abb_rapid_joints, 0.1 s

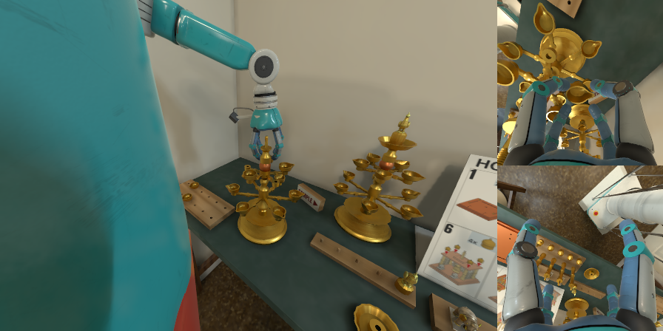R joints 64 47 -70 137 75 -94 6, 276 -150 251, 0 0 -100, -8 100 0, 126, tips 0 -73 123, 72 0 123, 0 72 123, -72 0 123. L joints 55 90 -73 112 89 -62 -52, 388 432 225, 7 -7 -100, -6 100 -7, 42, tips 0 28 123, 28 0 123, 0 -28 123, -27 0 123. Torso joints 558. Base. Head 60 28. Camera 122 79 420, 44 76 -47, 87 -50 0
T_ROB_R: MoveAbsJ [63.8,46.8,-69.7,136.9,75.0,-94.0,5.6], vmax, fine, tool0;
T_ROB_R: g_MoveTo 126.1;
T_ROB_R: Set_thumb [0.0,-72.6,123.2];
T_ROB_R: Set_index [72.4,0.0,123.3];
T_ROB_R: Set_middle [0.0,72.4,123.3];
T_ROB_R: Set_ring [-72.4,0.0,123.3];
T_ROB_L: MoveAbsJ [54.6,90.0,-73.3,111.9,89.3,-61.7,-51.7], vmax, fine, tool0;
T_ROB_L: g_MoveTo 41.9;
T_ROB_L: Set_thumb [0.0,27.7,123.2];
T_ROB_L: Set_index [27.6,0.0,123.4];
T_ROB_L: Set_middle [0.0,-27.5,123.1];
T_ROB_L: Set_ring [-27.4,0.0,123.2];
Set_torso [558.2];
Set_base [0.0,0.0,0.0];
Set_head [60.1,28.2];

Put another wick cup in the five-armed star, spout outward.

T_ROB_R: MoveAbsJ [63.9,46.7,-69.6,136.9,75.0,-94.1,5.7], vmax, fine, tool0;
T_ROB_L: MoveAbsJ [55.3,92.1,-71.9,108.5,93.3,-63.5,-54.6], vmax, fine, tool0;
T_ROB_L: g_MoveTo 42.6;
T_ROB_L: Set_thumb [0.0,28.1,123.2];
T_ROB_L: Set_index [28.2,0.0,123.3];
T_ROB_L: Set_middle [0.0,-27.7,123.0];
T_ROB_L: Set_ring [-27.7,0.0,123.2];
Set_base [-0.1,0.0,0.0];
